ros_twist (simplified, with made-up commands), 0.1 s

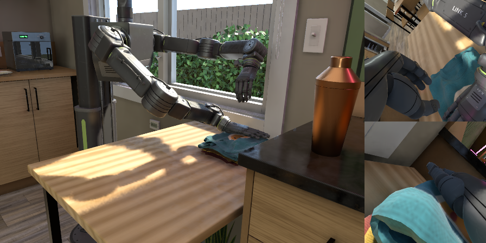R 602 -84 10, 46 -9 -89, 87 -18 46, 26, tips 46 87 63, 23 121 81, 4 131 84, -15 123 80, -34 103 72. L 568 -101 202, 11 -7 -99, 37 93 -3, 25, tips 13 -21 104, 18 -58 105, 3 -58 105, -11 -59 102, -23 -60 92. Base. Camera 613 -1179 421, -24 93 -28, 97 25 2

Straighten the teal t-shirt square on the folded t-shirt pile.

right_twist: {linear: {x: 0.005, y: -0.001, z: -0.023}, angular: {x: 0.00, y: 0.00, z: 0.00}}
right_gripper: {position: 0.025}
right_thumb: {thumb_x: 0.000, thumb_y: 0.000, thumb_z: 0.000}
right_index: {index_x: 0.000, index_y: 0.000, index_z: 0.000}
right_middle: {middle_x: 0.000, middle_y: 0.000, middle_z: 0.000}
right_ring: {ring_x: 0.000, ring_y: 0.000, ring_z: 0.000}
right_little: {little_x: 0.000, little_y: 0.000, little_z: 0.000}
left_twist: {linear: {x: 0.000, y: 0.000, z: 0.000}, angular: {x: 0.00, y: 0.00, z: 0.00}}
left_gripper: {position: 0.025}
left_thumb: {thumb_x: 0.000, thumb_y: 0.000, thumb_z: 0.000}
left_index: {index_x: 0.000, index_y: 0.000, index_z: 0.000}
left_middle: {middle_x: 0.000, middle_y: 0.000, middle_z: 0.000}
left_ring: {ring_x: 0.000, ring_y: 0.000, ring_z: 0.000}
left_little: {little_x: 0.000, little_y: 0.000, little_z: 0.000}
cmd_vel: {linear: {x: 0.000, y: 0.000}, angular: {z: 0.00}}
